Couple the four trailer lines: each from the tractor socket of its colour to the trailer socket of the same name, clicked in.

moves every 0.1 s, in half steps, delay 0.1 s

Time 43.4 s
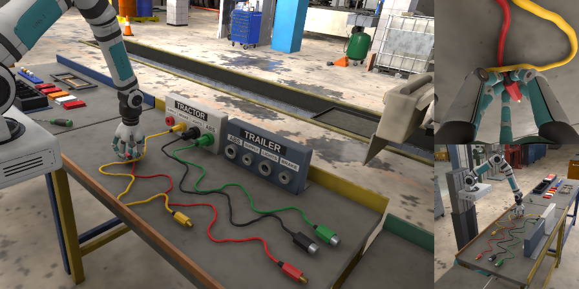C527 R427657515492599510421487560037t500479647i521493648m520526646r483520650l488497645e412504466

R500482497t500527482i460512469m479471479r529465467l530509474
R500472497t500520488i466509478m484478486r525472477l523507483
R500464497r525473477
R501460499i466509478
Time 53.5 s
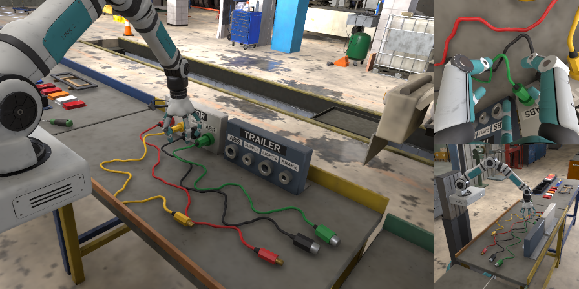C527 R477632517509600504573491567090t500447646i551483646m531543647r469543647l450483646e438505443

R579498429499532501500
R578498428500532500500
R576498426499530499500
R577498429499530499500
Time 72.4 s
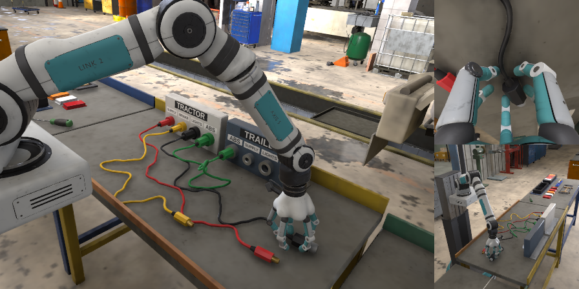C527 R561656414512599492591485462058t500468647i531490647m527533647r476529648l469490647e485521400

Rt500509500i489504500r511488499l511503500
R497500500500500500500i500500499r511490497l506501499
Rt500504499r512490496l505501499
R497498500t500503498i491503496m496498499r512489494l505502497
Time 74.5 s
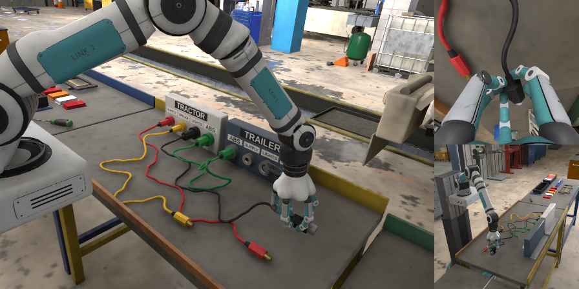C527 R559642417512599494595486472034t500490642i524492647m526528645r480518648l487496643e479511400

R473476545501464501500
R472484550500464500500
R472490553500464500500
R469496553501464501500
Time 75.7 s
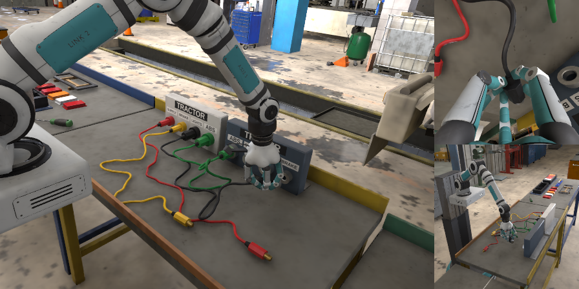C527 R541637452513599505586486549034t500490642i524492647m526528645r480518648l487496643e469504413

R470498551503464497500
R476502548503464497500
R484508542501464496500
R493518534501466496500
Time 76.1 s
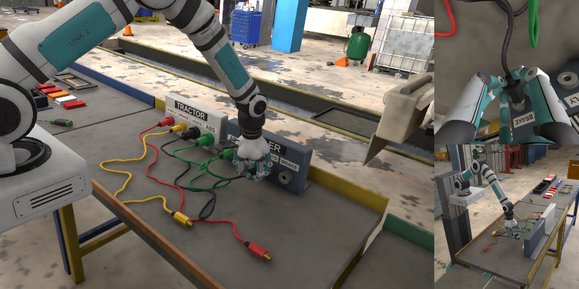C527 R535637463513599510569484571034t500490642i524492647m526528645r480518648l487496643e466504417

R503524527501468496500
R511526521501472496500
R515526516501478499500
R513520512501486499500
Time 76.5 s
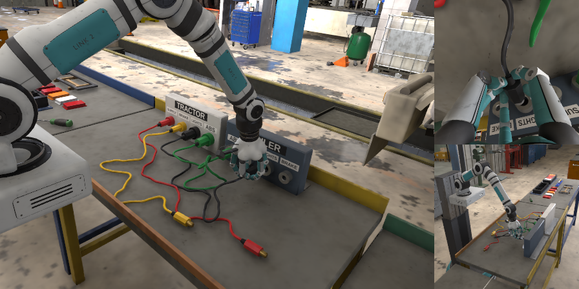C527 R536642470513598513549482585034t500490642i524492647m526528645r480518648l487496643e468508421

R510510509501494499500
R506502505
R501498501
R499498499500500500500
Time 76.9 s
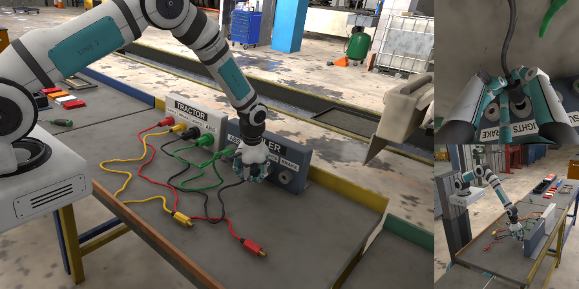C527 R538646473513598515543481588034t500490642i524492647m526528645r480518648l487496643e470513422

hold
hold
hold
R503498503
R509498505
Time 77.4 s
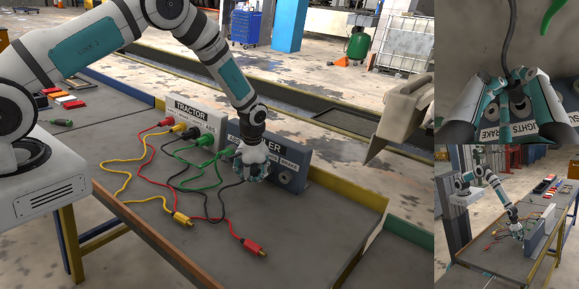C527 R538646473513598514543481588034t500490642i524492647m526528645r480518648l487496643e470513422

R512498511
R516496515499500499500
R516496515
R516496515
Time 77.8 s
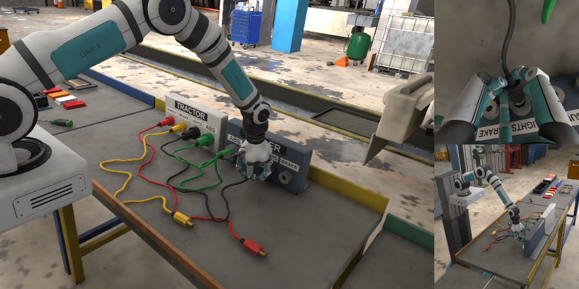C527 R542646476513598514543482589034t500490642i524492647m526528645r480518648l487496643e471515423

R515496516
R517496517
R517496517
R515494516
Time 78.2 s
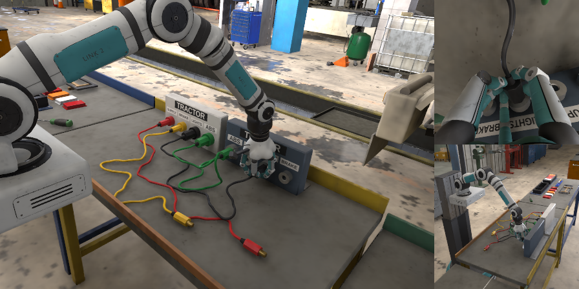C527 R545646479513598513543482589034t500490642i524491647m526528645r480517648l487495643e472519425

R517492517r531468467
R519492517m474473480
R519492517
R516492515
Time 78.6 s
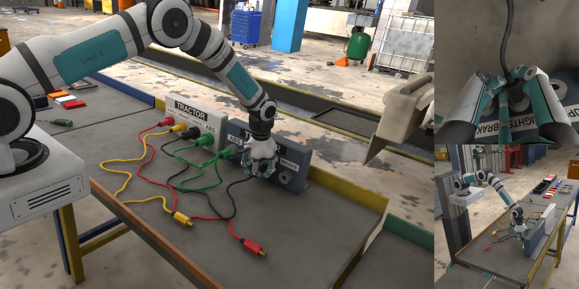C527 R546646480512599512543484589033t500487643i524488647m526525645r480515647l488493643e473522426

R509496508
R501498499
R495498493
R492498491
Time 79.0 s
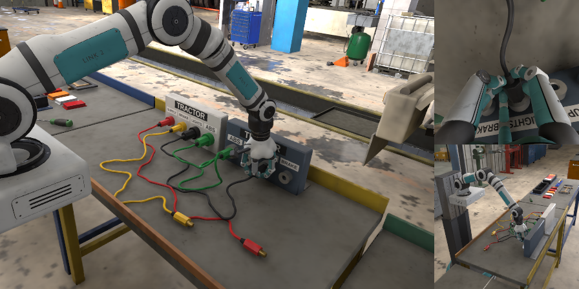C527 R545646480513598513543483589033t500488643i524489647m526526645r480515647l487494644e473521425

R492498491
hold
hold
R499500499i458515468m475472480l531511473
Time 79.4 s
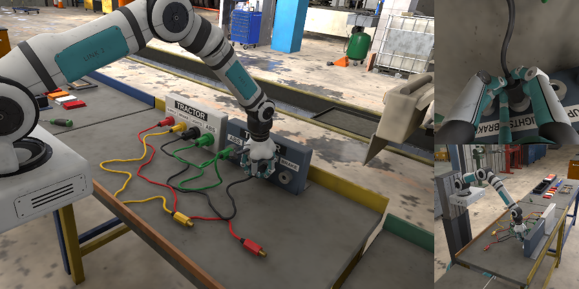C527 R545646479514598514543482589033t500489642i524491647m526527645r480516648l487495643e472519425

R501500501t500505495i471510481m481480488r523479480l518506486
R500498500500504500500t500480503i501501496m495499498r504505495l487497500
R497500497500506500500t500460504i524494499m506513501r490524498l466490503
R493498493500510500500t500461505i529494500m508516502r488527499l461489504
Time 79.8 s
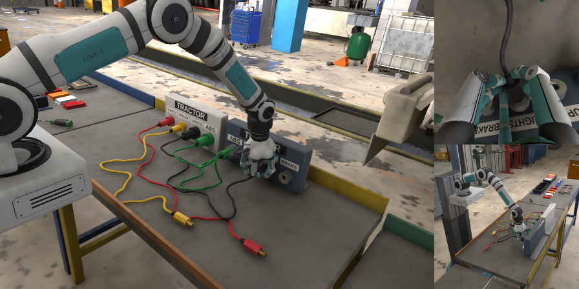C527 R545646480514598513544482588042t500481643i525489646m526528645r478519647l483494643e472520425

R492496491501512499500t500473502i527493501m508518502r489528500l469491503
R491496492500510500500t500490500i512496500m503509501r492520499l486496500
R491498492500508500500t500498500i503499500m499503500r495515499l496499500
R490496491i499500500m498499500
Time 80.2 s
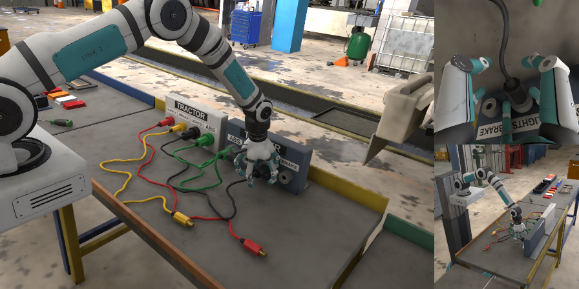C527 R544646478514598512551482584096t500446647i552483647m533545647r467547646l448484647e471518425

R488492487t500502500r500499501l502500500
R488486487t500505500i495501500m497496500r503492501l505501500
R486482485500502500500t500505500m497496500r506488501
R485472481500510503500t500505500i495502500m497496500r506489501l505502500
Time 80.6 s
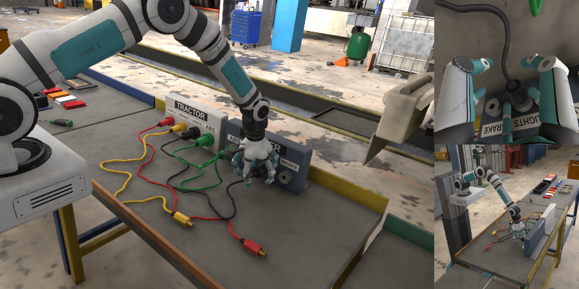C527 R542644476515598512552482584094t500448647i551484647m531543647r466549646l450484647e470515424

R480462477500516503500t500503499i496502499m497496499r502497500l505502499
R479458473500524503500t500513497i482506496m489485496r509488497l518506496
R480460471500532506500t500501500i498500500m499498500r501498500l501500500
R482468463500536506500i502499501r501499501
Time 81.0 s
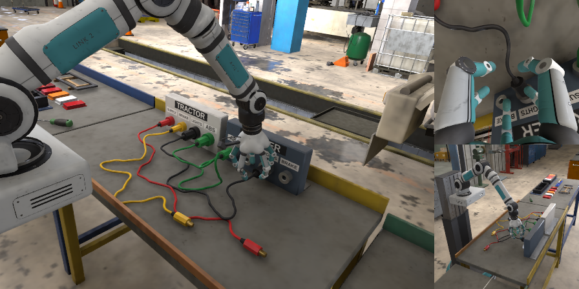C527 R537636471515598511564482575069t500458645i539488645m524533645r474537645l462488645e467507421

R484480451500536506500
R488488441499536504500r499501500
R489496434499536504500t500499500
R488500433499538504500
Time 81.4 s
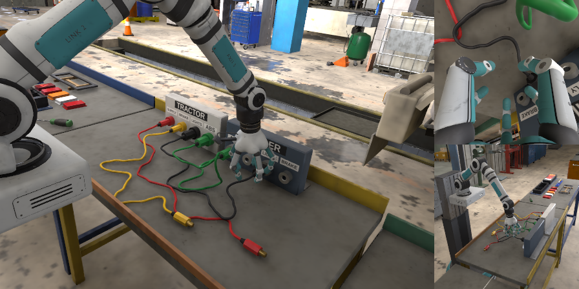C527 R534633460514599507583485554077t500454647i544485647m527537647r473538647l456486647e464501416

R488500433500538503500
R489500431500536503500
R489498431500536503500
R488500433497538503500
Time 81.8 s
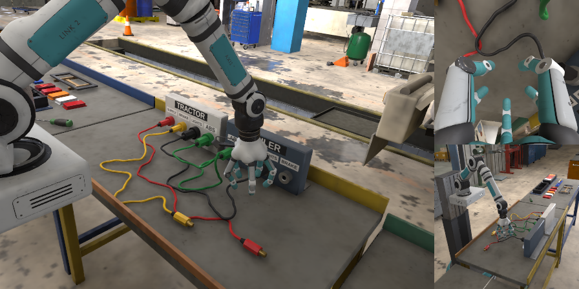C527 R532633447513599504594487532077t500453647i544485647m527537647r472538646l456485647e464496410

R489500434499538501500
R489502434499536501500
R489504434499536501500
R489510440499536501500
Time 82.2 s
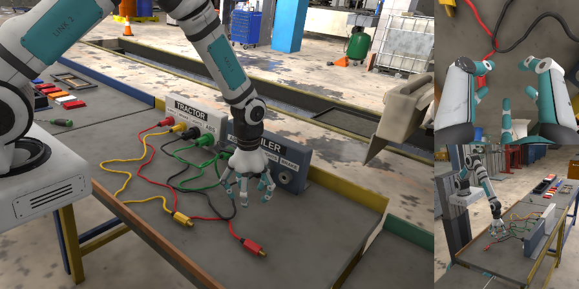C527 R530633431511599499599489501077t500453647i544485647m527537647r472538646l456485647e463493405

R490516445499538501500
R490522448497538500500
R490526451499536499500
R492526452499536499500
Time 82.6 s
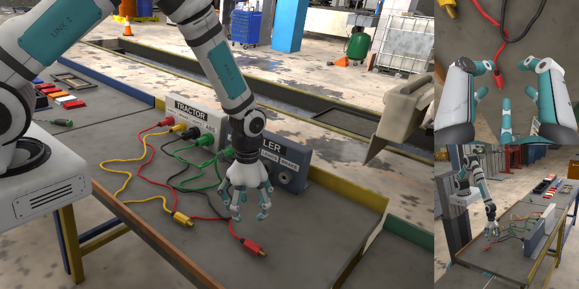C527 R528638419510599495596489474077t500453647i544485647m527537647r472538646l456485647e465493401

R492522455499534499500
R494516465499526499500
R494512476499518499500
R496506486499510499500
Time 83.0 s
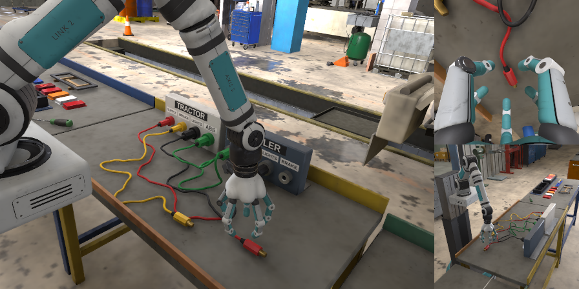C527 R527642411509599492587488453077t500453647i544485647m527537647r472538646l456485647e468495398

R497502495
hold
hold
R500510500
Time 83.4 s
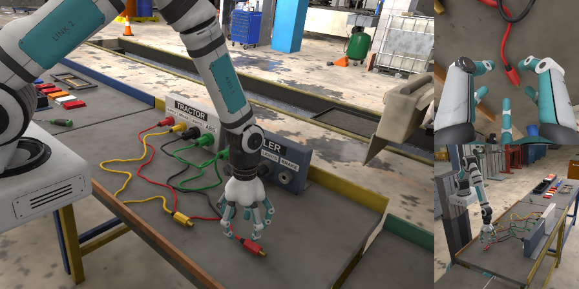C527 R526643409510599492586488450077t500453647i544485647m527537647r472538646l456485647e468495398

R500524500501498501500
R500536500
R499542499
R497540500
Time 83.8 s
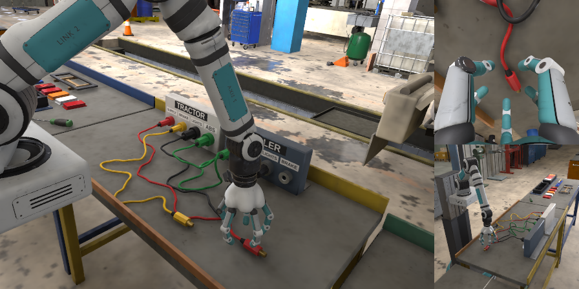C527 R527649410509599492586488451077t500453647i544485647m527537647r472538646l456485647e471499399

R497532500t500502500i498501500m499499500r501499500l502501500
R499522499t500505500i495502500m497496500r503496500l505502500
R500514500t500508500i492503500m495493500r505493500l508503500
R499508499t500510500i490503500m494491500r506492500l510503500
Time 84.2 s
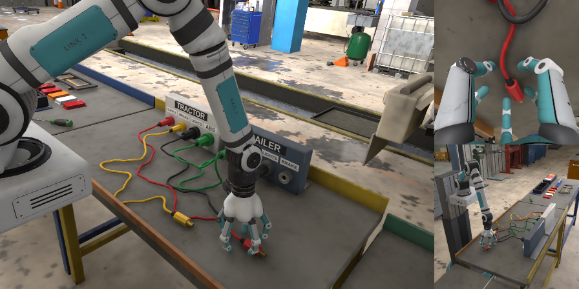C527 R527656410509599492586488451072t500456647i541487647m526535647r474536646l458487647e475504400

Rt500511500i489503500m493490500r507491500l511503500
R499498499t500511500i489504500m493490500r507491500l511504500
Rt500511500i489504500m496496500r507491500l511504500
Rt500511500i489504500m501502499r507490500l512504500
